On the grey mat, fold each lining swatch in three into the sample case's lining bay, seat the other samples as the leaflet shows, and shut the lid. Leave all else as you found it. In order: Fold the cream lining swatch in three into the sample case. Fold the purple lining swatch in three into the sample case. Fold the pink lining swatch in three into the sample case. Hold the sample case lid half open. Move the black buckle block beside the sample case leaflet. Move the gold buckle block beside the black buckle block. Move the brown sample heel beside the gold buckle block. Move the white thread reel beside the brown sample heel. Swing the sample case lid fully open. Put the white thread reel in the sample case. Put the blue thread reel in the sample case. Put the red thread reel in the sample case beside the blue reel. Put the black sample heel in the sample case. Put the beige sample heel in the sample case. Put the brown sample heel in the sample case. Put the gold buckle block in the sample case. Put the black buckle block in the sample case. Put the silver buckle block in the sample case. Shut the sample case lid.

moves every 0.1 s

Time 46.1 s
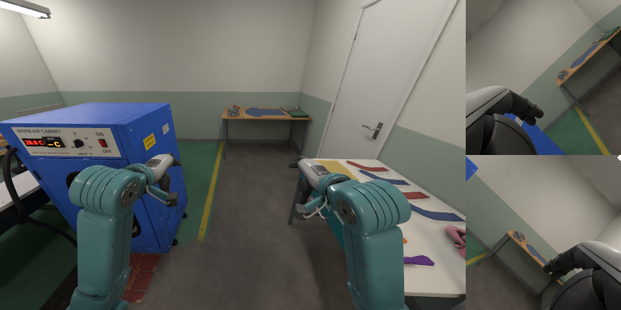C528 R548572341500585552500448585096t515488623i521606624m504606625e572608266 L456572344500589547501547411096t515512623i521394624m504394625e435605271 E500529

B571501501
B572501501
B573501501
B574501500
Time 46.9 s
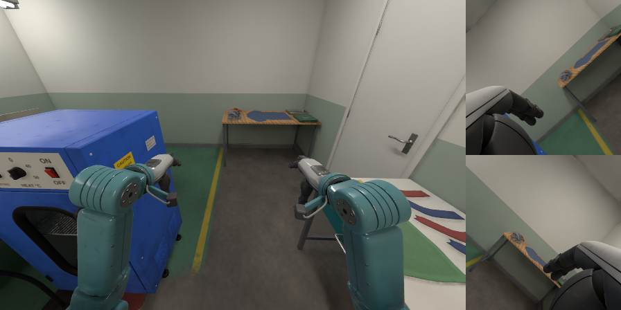C528 R548572341500585552500448585096t515488623i521606624m504606625e572608266 L456572344500589547501547411096t515512623i521394624m504394625e435605271 E500529

B574501501
B574501501
B573501501
B572501501
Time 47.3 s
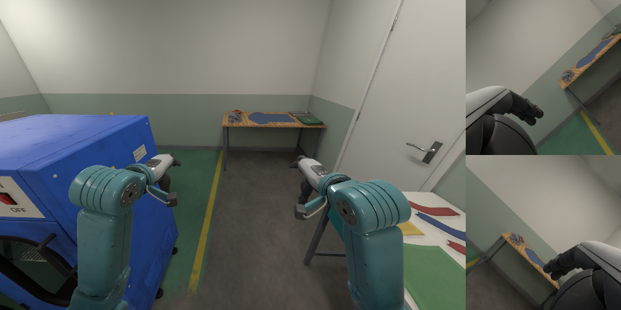C529 R548572341500585552500448585096t515488623i521606624m504606625e572608266 L456572344500589546501546411096t515512623i521394624m504394625e435605271 E500529

B571501501
B570501501
B569501501
B568501501
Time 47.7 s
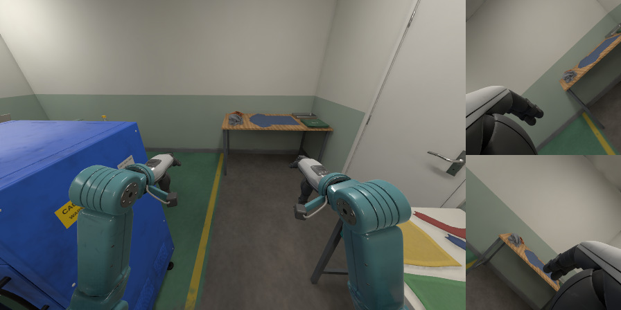C529 R548572341500585552500448585096t515488623i521606624m504606625e572608266 L456572344500589546501546411096t515512623i521394624m504394625e435605271 E500529

B566501501
B564501500
B563501500
B561501501
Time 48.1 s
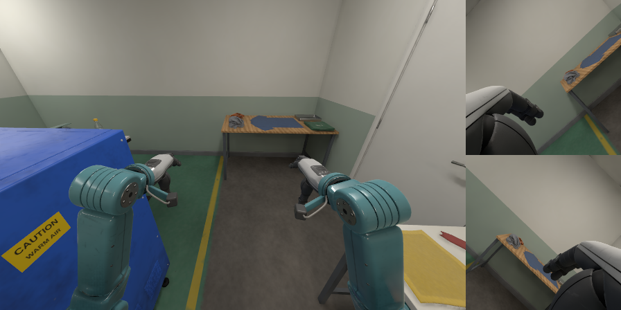C528 R548572341500585552500448585096t515488623i521606624m504606625e572608267 L456572344500589547501547411096t515512623i521394624m504394625e435605272 E500529

B558501501
B556501501
B554501501
B551501500
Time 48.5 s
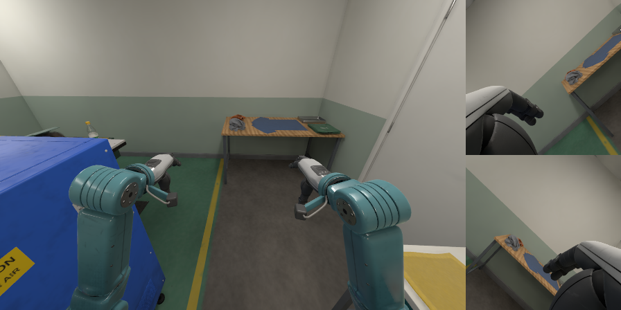C529 R548572341500585552500448585096t515488623i521606624m504606625e572608267 L456572344500589546501546411096t515512623i521394624m504394625e435605272 E500529

B548501500
B546501501
B543500501
B540500500
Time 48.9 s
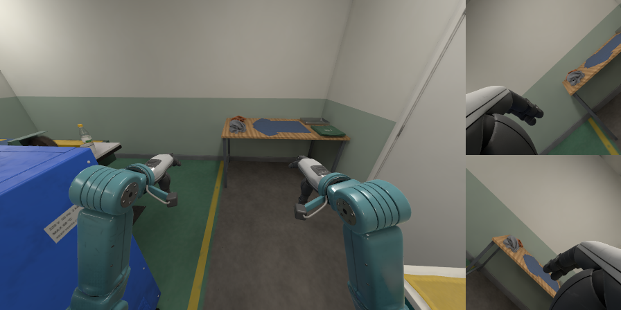C529 R548572341500585552500448585096t515488623i521606624m504606625e572608268 L456572344500589546501546411096t515512623i521394624m504394625e435605272 E500529

B537501500
B533501501
B530500501
B527500500
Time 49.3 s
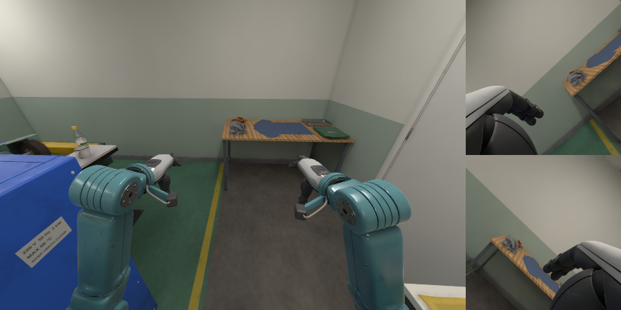C529 R548572341500585552500448585096t515488623i521606624m504606625e572608269 L456572344500589546501546411096t515512623i521394624m504394625e435605273 E500529

B524500500
B520501500
B517501500
B514500500
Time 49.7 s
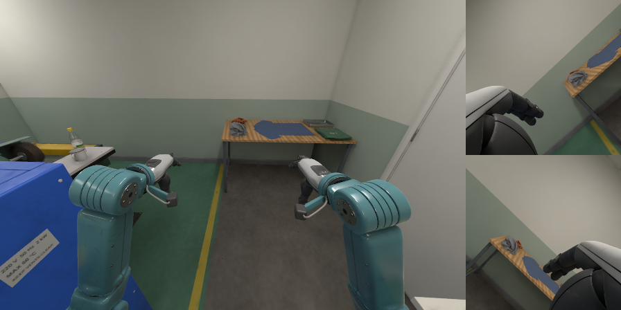C529 R548572341500585552500448585096t515488623i521606624m504606625e572608269 L456572344500589546501546411096t515512623i521394624m504394625e435605274 E500529

B510500500
B506500500
hold
B503500500
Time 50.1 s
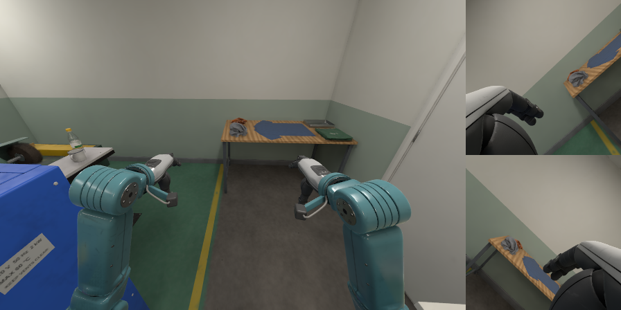C528 R548572341500585552500448585096t515488623i521606624m504606625e572608270 L456572344500589547501547411096t515512623i521394624m504394625e435605275 E500529

B507500500
B513500500
B520500500
B526500500
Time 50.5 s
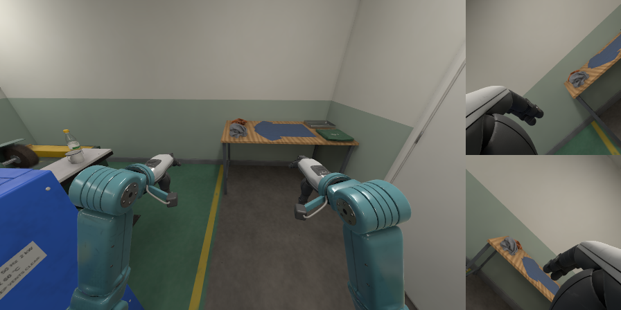C528 R548572341500585553500447585096t515488623i521606624m504606625e572608269 L456572344500588547501547412096t515512623i521394624m504394625e435605274 E500529

B532500500
B537500500
B542500500
B546500500
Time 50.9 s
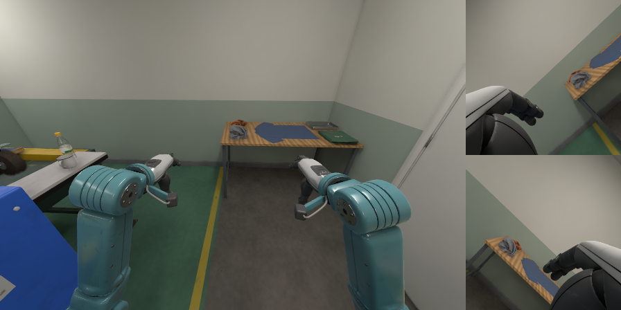C528 R548572341500585552500448585096t515488623i521606624m504606625e572608268 L456572344500588547501547412096t515512623i521394624m504394625e435605272 E500529

B550500500
B555500500
B559500500
B562500500
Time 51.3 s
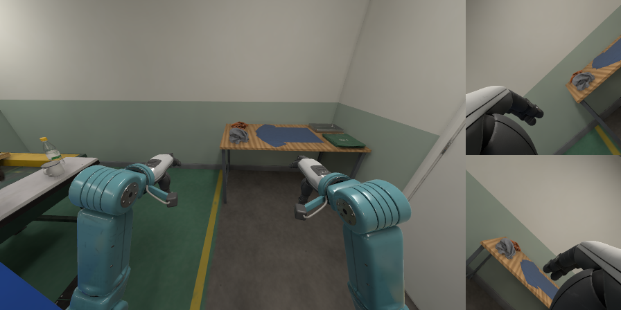C528 R548572341500585552500448585096t515488623i521606624m504606625e572608267 L456572344500588547501547412096t515512623i521394624m504394625e435605271 E500529

B564500500
B567500500
B569500500
B570500500
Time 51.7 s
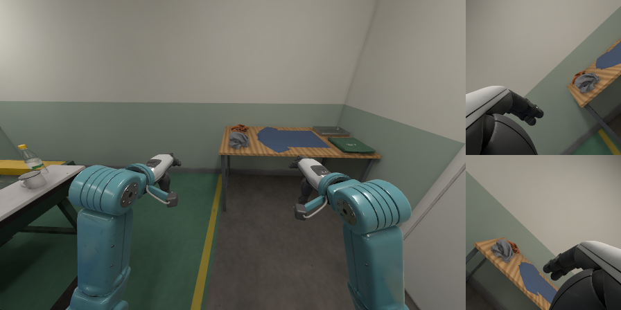C529 R548572341500585552500448585096t515488623i521606624m504606625e572608266 L456572344500589547501547411096t515512623i521394624m504394625e435605271 E500529

B571500500
B571500500
B571500500
B571500500
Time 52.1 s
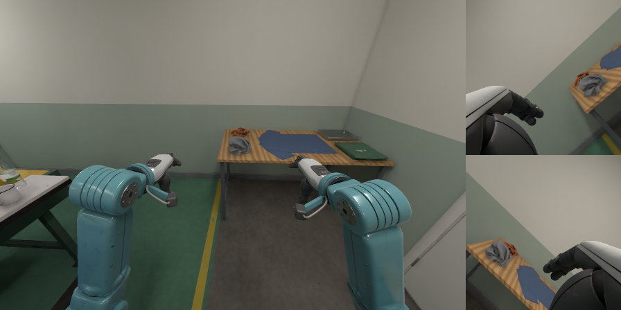C528 R548572341500585552500448585096t515488623i521606624m504606625e572608266 L456572344500589547501547411096t515512623i521394624m504394625e435605271 E500529

B569500500
B567500500
B565500500
B563500500
